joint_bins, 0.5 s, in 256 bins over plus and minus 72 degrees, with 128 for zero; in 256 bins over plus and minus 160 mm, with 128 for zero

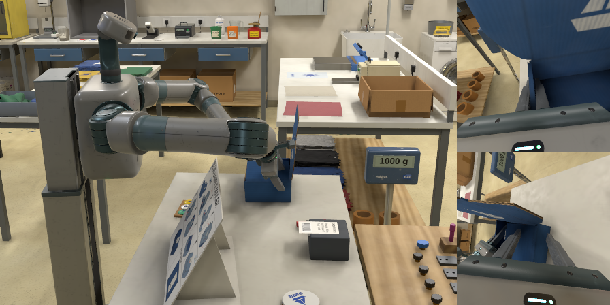R joints 97 34 -112 118 -123 35 -63, 606 8 900, 35 58 -73, -13 -74 -66, 70. L joints 75 57 -103 124 13 -58 86, 655 251 827, 78 -14 -61, -17 -99 0, 9. Torso joints 650. Base. Camera 309 -1780 1617, 6 94 -33, 100 -7 -2

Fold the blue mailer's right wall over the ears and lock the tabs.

128 126 128 129 123 134 133 140 128 128 128 128 128 128 128 0 128 128 128 128
